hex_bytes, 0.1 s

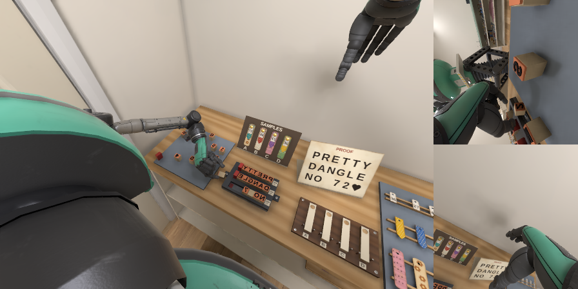R 281 163 376, 0 100 0, 60 0 80, 96, tips 15 -12 123, 21 106 124, 4 106 125, -13 107 122, -28 104 102. L -8 542 354, 78 54 -31, 41 -7 91, 22, tips 15 -21 125, 15 -72 126, 6 -44 74, -10 -40 66, -21 -39 60. Base. Head 37 46. Camera 1388, -2 74 67, 100 3 0

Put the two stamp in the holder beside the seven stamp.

80080080080080080000080080080080080080080080080080080080080080080081C7F58047B97EB859C55800800800800800800800800800800800800800800800800800800800800
